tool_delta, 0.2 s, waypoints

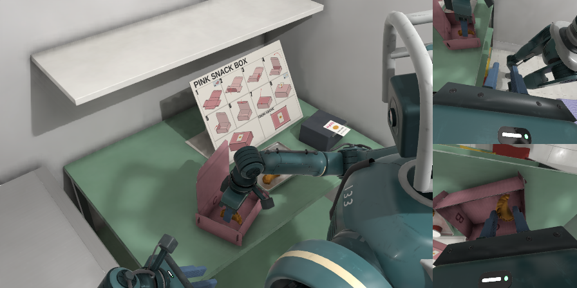R 38 859 734, -18 98 10, -50 0 -87, 33. L -25 738 461, 67 57 48, 58 0 -81, 26. Base. Camera 1727, 0 64 77, 100 0 0

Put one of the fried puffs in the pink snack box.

R506503531500500500496 L500500500 B500500500
